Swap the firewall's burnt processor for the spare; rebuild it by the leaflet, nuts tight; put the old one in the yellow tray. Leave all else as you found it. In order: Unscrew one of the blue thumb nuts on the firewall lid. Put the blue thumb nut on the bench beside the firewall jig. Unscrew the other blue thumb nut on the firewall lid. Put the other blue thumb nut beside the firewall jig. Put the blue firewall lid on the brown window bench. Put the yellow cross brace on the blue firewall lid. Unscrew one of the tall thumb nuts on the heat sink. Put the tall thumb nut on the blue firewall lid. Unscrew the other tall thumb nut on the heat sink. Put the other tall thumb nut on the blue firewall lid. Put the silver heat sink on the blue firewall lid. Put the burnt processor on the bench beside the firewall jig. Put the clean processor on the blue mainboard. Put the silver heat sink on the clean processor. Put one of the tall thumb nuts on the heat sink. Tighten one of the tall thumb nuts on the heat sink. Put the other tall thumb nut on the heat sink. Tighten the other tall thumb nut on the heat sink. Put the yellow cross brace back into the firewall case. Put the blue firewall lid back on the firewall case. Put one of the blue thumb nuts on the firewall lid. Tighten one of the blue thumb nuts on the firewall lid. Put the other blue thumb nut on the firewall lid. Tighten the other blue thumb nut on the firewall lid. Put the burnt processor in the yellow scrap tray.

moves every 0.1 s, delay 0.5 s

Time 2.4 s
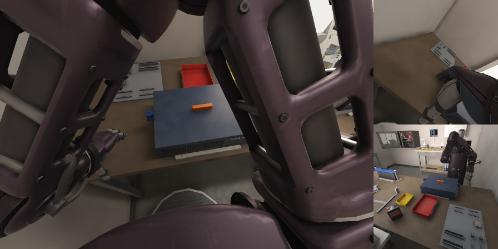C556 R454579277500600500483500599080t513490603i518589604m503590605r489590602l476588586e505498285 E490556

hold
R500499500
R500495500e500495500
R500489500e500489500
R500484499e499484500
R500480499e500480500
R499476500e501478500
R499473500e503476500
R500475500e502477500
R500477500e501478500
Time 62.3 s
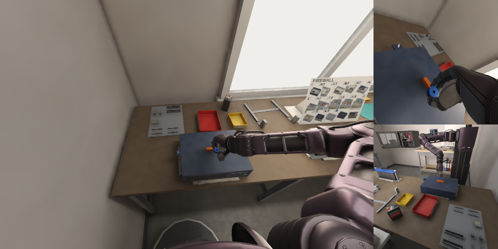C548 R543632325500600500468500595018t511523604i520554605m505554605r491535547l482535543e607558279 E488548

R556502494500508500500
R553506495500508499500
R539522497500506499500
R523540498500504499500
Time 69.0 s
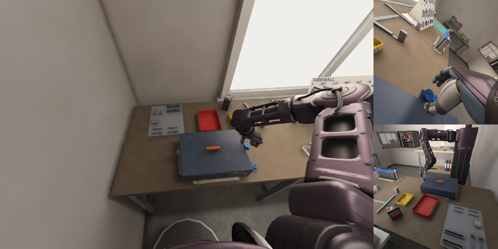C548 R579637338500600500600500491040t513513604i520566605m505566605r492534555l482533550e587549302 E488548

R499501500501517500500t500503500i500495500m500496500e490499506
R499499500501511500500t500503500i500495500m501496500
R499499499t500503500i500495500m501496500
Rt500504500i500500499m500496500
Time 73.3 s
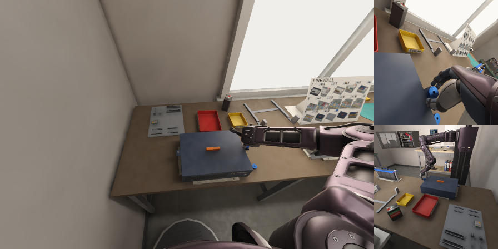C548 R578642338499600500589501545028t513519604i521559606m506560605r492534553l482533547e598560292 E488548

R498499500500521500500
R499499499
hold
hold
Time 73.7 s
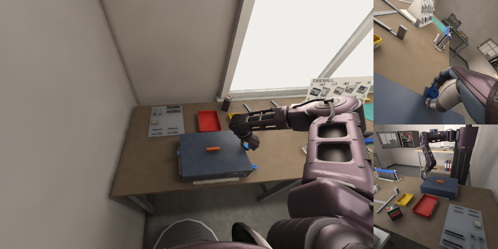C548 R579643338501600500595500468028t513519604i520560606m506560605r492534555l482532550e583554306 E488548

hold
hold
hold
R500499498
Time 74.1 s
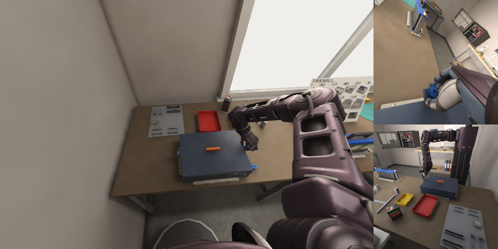C548 R579643338500600500582500442028t513519604i520560606m506560605r492534555l482532550e580554307 E488548

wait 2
R499500499i500498499m500499500
Rt500504500i500494499m500495500
Ri500495500
R499499499500499500500m500495500
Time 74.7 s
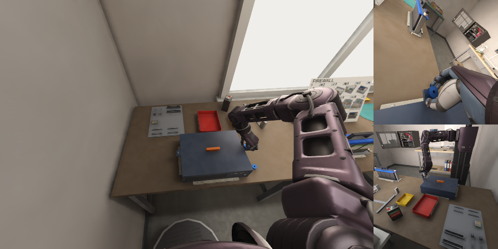C548 R579643338500600500582500443028t513519604i520560606m506560605r492534555l482532550e580554307 E488548

Rt500498500i500501500m500495500
Rt499500500i500499500m500499500
R499500499500496500500t500506499i500496499m499497498l500500499
R499500500500477500500t501511498i499494499m499496498r500500497l500500498
R500499499500456500500t501508498i499496499l501500498
R500499499500446500500t500509498i499495499l501500498
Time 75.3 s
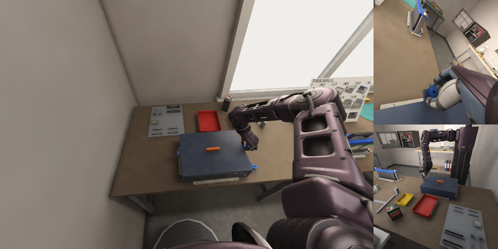C548 R579643338500600500582500443021t513521604i520556605m506555606r492534555l482532550e580554307 E488548

R499499499500444500500t500510497i500494498m500496498r500500498l501500498e526496480
R499500499500443501500t500512497m500495498r500500498l500500498e537507469
R498500499500444501500t500513497i499493498r500500498l500500498e546516458
R498499499500444501500t500512497r499500498l500500498
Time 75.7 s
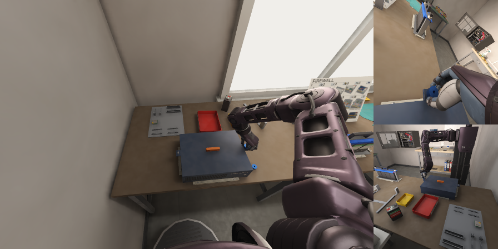C548 R579643338500600500593500463019t513523604i520555605m505554605r492534553l482532549e583552305 E488548

R499499499501443500500t500511497i499492498m500494498r499500498
R498500499501443500500r500501498l500501498
R499499499501445500500
R500499499500453501500
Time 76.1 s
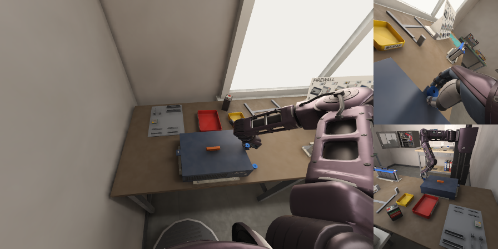C548 R579642338500600499591501542018t513523604i520555605m505553605r492534551l483533546e597552294 E488548

R499500499500461501500
R499500499500466500500i499491497r499501499l500501499
R499499499500476500500
R500499500500489501500
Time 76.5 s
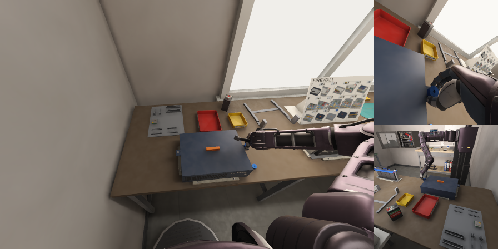C548 R578642338500600500530500595018t512524604i520555605m505554605r492534548l482533544e608555276 E488548

hold
R499499499
Ri499493498r500501500l500501500
Rt501505499i499496499m500497499
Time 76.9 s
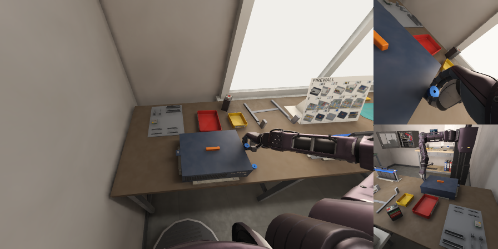C548 R578642338501600500475500597018t511524604i520555605m505554605r492535548l482534543e610556271 E488548

R499499499500501500500t500499500i500501500m500501500r500499500l500499500
R499500498500511500500t500498500i500502500m500502500r500499500l500499500
R499500498500526500500t500497500i500503500m500503500
R499500499500536500500
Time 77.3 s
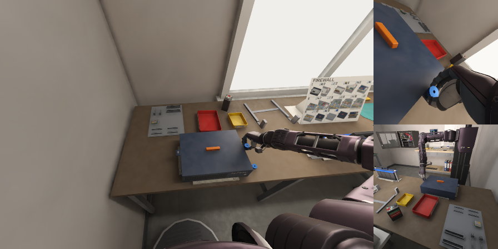C548 R579642338500600500470500595018t512524604i520555605m505554605r491535547l482535543e611556270 E488548

R500499501500544499500
R500499501500552500500
R499500501501556500500e484514527
R499500500500557499500m500501500r500500501l501500501
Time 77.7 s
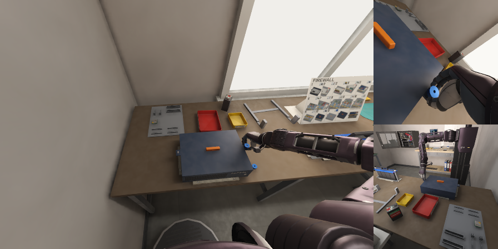C548 R578642338500600500487500599023t511521604i520557605m505558606r491535547l481534543e611557270 E488548

R499501499499555500500t501499500i500501500r500499503l501498502e476508535
R497500499499552500500l501499504e469492542
R498500499499551499500r500499505e463478545
R500498500500554499500m501501500r500500504l500500502e460476542
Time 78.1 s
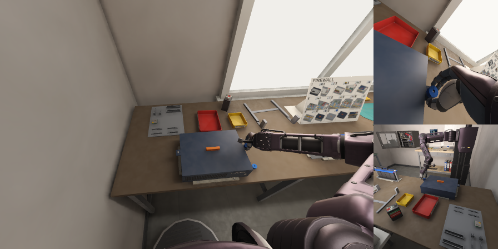C548 R579642339499600501555500584025t511520604i520559605m505558605r491535547l481534543e607559279 E488548

R501497501500557499500r500500503l500500503e462484534
R500498500500558500500r500500502
R499498500500547500500r500500502
R498498500500525500500l500500501e486498510
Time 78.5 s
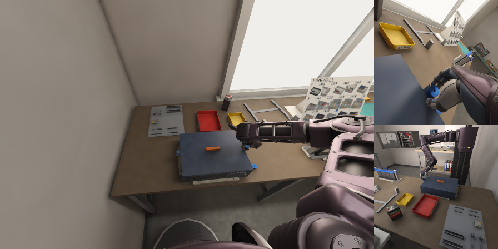C548 R578643338499600500597501523027t512519604i520559605m505559605r492534551l482533546e594558296 E488548

R499498500
R499499499
hold
Rt500504501i500495500m500494500
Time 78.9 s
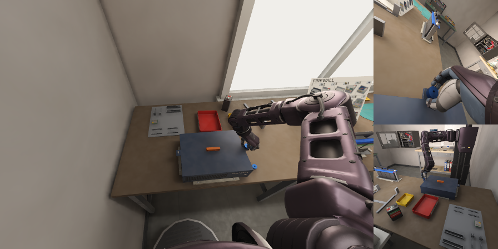C548 R579643338500600500585500448028t512519604i520559605m506560605r492533555l482533549e582554306 E488548

hold
R500500499500499500500t500504500i500495500m500494500
Rt501500500i500495500
Rt501505499i500499500m500498499
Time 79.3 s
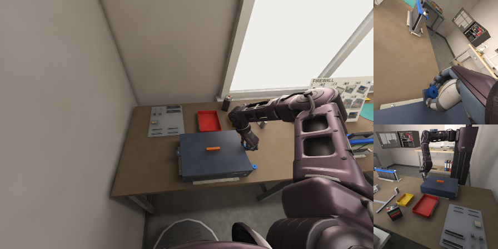C548 R579643338500600500582500443028t512519604i520559605m506560605r492534555l482533550e580554307 E488548

Rt501512497i499497499m499496498r500500498l501500499
R499499499500489500500t502517495i499495498m499494497l501500498
R499499499500468500500t502517495i499494498m499493497r500500497
R500499499500451500500i499493498l501500498
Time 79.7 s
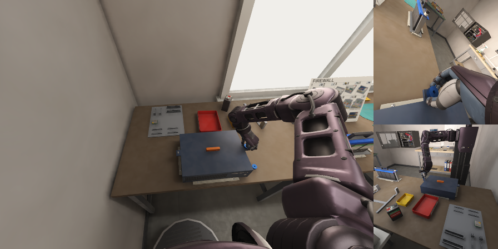C548 R579643338500600500582500443021t512521605i520554606m506554606r492534555l482533550e580554307 E488548

R500499499500444500500r500500498l501500498
R500499499500444500500t501516496r500500498l500500498e529499477
R499500499500444500500t500516496r500500498l500500498e540511465
R499500499500443501500
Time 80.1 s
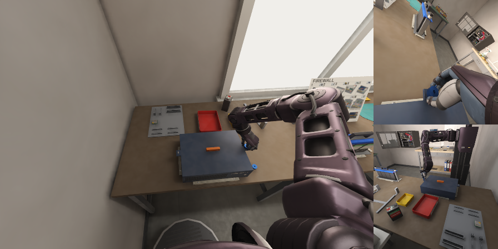C549 R579643338500600500592500461018t513523604i520554605m505553605r492534553l482533548e582553306 E488548

R499499499501444501500i499492498r500500498l500501498
R498500499501443500500
R499500499500444500500
R500499499500448500500t500514495i499491497r500501499l500501499
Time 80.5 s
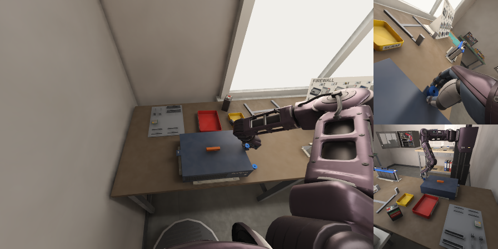C548 R579642338500600499591500541017t513524605i520555605m504553605r492533551l482533546e594551296 E488548

R500499499501457500500
R499500499500463501500
R499500499500468501500
R499499500501481501500t500513496m501492497r500501499
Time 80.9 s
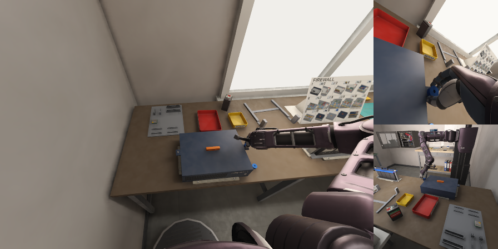C548 R578642338500600499532501595017t512525605i520555606m504554605r492533549l482534544e607554279 E488548

Re502504496
R499499500500499500500
hold
Rt502514496r499501499
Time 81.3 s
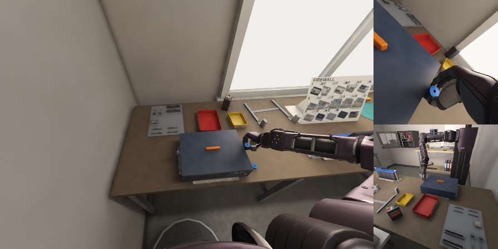C548 R578642338500600500476500597017t511524604i520555605m504554605r492534548l482535543e611556270 E488548

R499499499t501511497i499494498m500494498
Rt500504499i499498499m500498499r501500500
R499499499499503500500t500499500i500501500m500501500r501499500
R498500499499515500500t500497500i500503500m500503500
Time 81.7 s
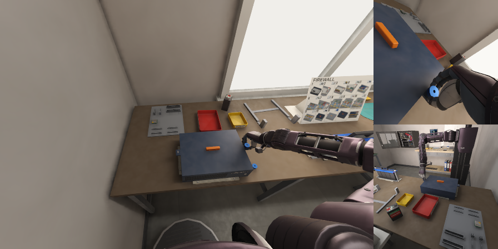C548 R579641338500600500470500595018t511524604i520554605m506554605r492535547l482535543e611557269 E488548

R498500499500529500500t500496500i500503500m500503500
R499499500501537499500m500502500
R499499500500544500500e493507513
R499499500500552500500m500501500r500500501
R499500500500556500500t501500500i500501500r500498502l500498502
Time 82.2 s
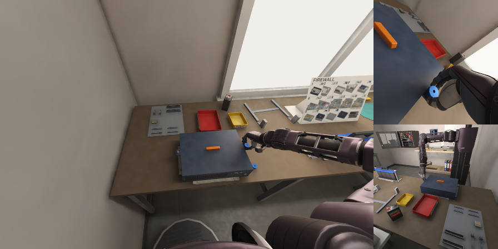C548 R579642338500600499478501598022t511522604i521556605m506557605r492535547l482535543e611557270 E488548

R499500501500557499500r499499505l500499504
R499501500500555500500e473502539
R498501499499553500500m499500500r500499503l500500502e466488544
R499499499499554499500t501500500r500500502l500500501e460477546
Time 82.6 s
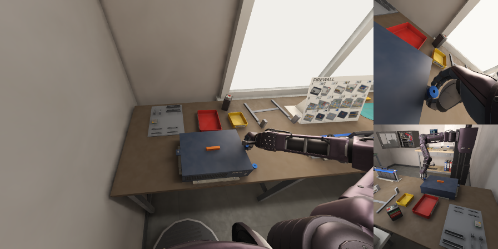C548 R579641338499600500540501592027t511519604i520559605m506559605r492535547l482535543e608559276 E488548

R500497500499556499500r500500502l500500501
R500497500500557499500r500501503l501499503
R500499499500557500500
R499498500500541500500l500500501
